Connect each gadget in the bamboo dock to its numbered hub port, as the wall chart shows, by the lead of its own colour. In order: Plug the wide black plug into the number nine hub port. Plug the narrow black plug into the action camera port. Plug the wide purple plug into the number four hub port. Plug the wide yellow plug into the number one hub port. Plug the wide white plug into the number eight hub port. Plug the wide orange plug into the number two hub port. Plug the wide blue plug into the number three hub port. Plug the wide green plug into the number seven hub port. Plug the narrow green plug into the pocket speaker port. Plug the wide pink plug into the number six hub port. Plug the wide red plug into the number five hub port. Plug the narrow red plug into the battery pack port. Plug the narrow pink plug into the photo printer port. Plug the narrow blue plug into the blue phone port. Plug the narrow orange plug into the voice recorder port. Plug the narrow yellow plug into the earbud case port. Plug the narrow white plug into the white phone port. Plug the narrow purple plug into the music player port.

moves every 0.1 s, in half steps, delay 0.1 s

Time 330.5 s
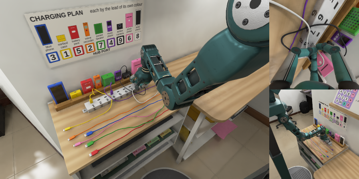C542 R507636417463580547455440566004t500501644i513507652m488507652e541588340

R501510498
R501514498
R501518496
R501520496
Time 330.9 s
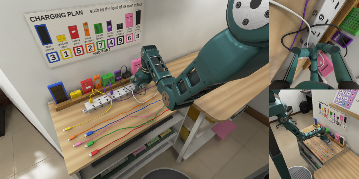C542 R507636417463580547455440566004t500502643i513507652m488507652e541588340

R501518496
R501518498
R500518498t500506496
hold
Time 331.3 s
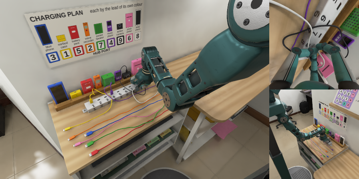C542 R507638417462579548455439566005t500504642i513507652m488507652e542588339

hold
hold
R500514498
R501514498
hold
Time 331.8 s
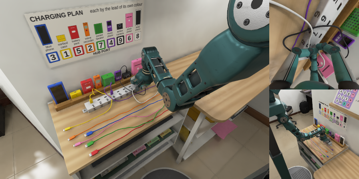C542 R508638417462579548455439566006t500504642i513507652m488507652e542588339

R500516498
R497514497m533481474
hold
R497514497
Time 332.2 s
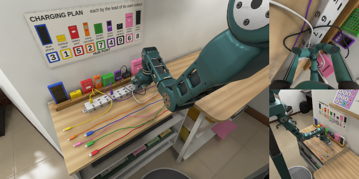C542 R508638417463579548455439566006t500504642i513507652m487507652e542589339

hold
hold
R496514499
hold
R496514501
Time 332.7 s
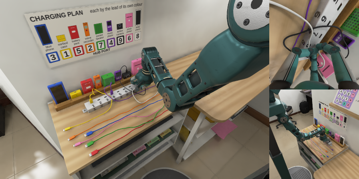C542 R507638417463579548455439566006t500504642i513507652m487507652e542588339

R497514503
R499514502
R500514502
hold
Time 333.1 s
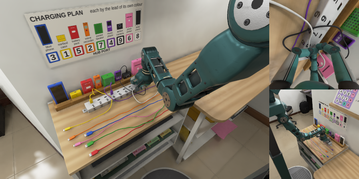C542 R507638417463580548455440566006t500504642i513507652m488507652e542588339

R502514500
hold
R502512500
hold
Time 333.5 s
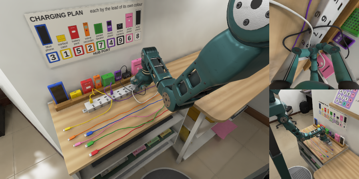C542 R507638417463580548455439566006t500504642i513507652m488507652e542588339

hold
R501514498
R501514496
R500514494
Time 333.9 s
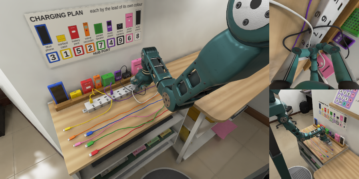C542 R507638417463580548455439566006t500504642i513507652m488507652e542588339

R499516494
R497516497
hold
hold
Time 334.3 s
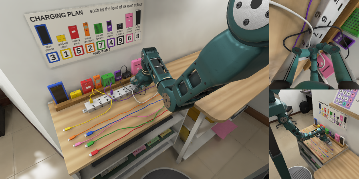C542 R507638417463579548455439566006t500504642i513507652m488507652e542589338

R498508499
R500500500
R500498500
Rt500506496
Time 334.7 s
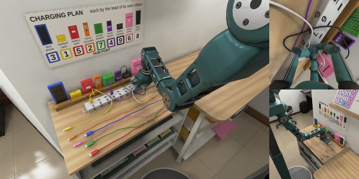C542 R507638417463580547455440566006t500504642i513507652m488507652e542588339

hold
hold
R498506500
R498512500
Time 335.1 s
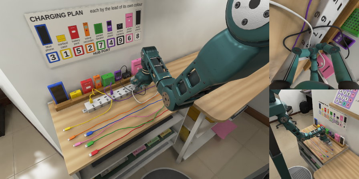C542 R507638417463580547455441567006t500504643i513507652m487507652e542588339

R498516499
R498518499
R498520500
hold
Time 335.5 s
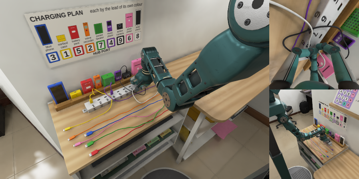C542 R507638417463580548455439566006t500504642i513507652m487507652e542588339

R498520500
hold
hold
R498512500
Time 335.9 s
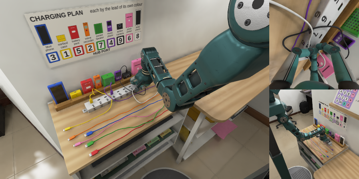C542 R507638417463579548455439565006t500504642i513507652m487507652e541588339

R498504500
R498502500i467481474
hold
hold
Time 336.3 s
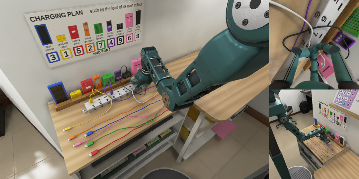C542 R507638417463580547455440566006t500504643i513507652m487507652e541588339

R500502500t500503498i469482477m531482477
R500500500500500500500t500493504i482489489m518489489
Rt500482508i497499498m503499498
Rt500478509i503502500m496502500
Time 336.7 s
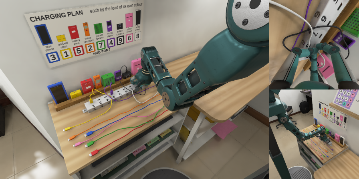C542 R507638417463580547455440566005t500503643i513507652m487507652e541588339

Rt500482507i504502500m496502500
R500498500
R500494500502500501500t500491504i502501500m497502501
R500490500507502502500t500491503i501500500
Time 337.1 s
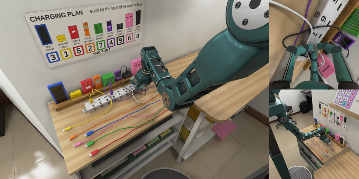C542 R507638417463580547455440566017t500486650i516509652m485509652e541588339

R498482500511504503500t500491503i499500500m497502501
R498474500514504505500
R499480502511502503500t500498501
Rt500502499
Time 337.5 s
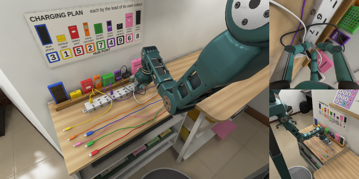C542 R507634417463576554458434563025t500477654i517510652m483510653e542590336

Rt500504499m501499500
Rt500504499
Rt500503499
hold
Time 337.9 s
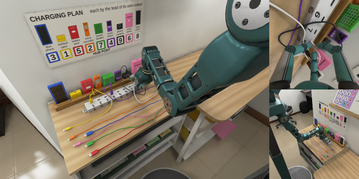C542 R507633417462574555458433561023t500480653i516509652m483510653e543590335

Rt500502500
Rt500503500i498499500m502499500
Rt500508497i490494495m510494495
R500502500t500503500i498499500m503498500
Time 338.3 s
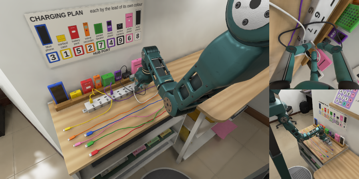C542 R507633417462574555458433561020t500482653i516509652m483510653e543590335

Rt500505498i494497497m506496497
Rt500511495i488493493m513493493
Rt500501500i499499500m502499500
Rt500502499i497498499m503498499
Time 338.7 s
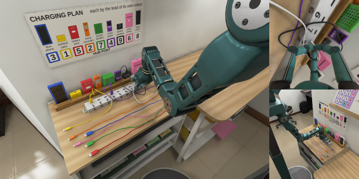C542 R507633417462574555458433561004t500490650i509505649m491505650e543590335

R500502500t500494503i505503503m495503503
Ri505503503m495503503
R500504500i506503504
Rt500498501i502501502m498501501
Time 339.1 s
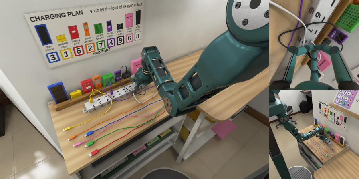C542 R507633417462574555458433561009t500488651i511506651m489506652e543590335

hold
Ri499499499
Rm501500500
hold
R500502500
R500504500
R500506500
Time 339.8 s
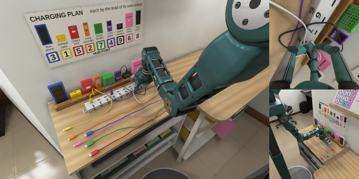C542 R507634417462574555458433561012t500486652i513507652m487507653e543590335

R500506500
R500510500
R498514500
R498520500i499499500
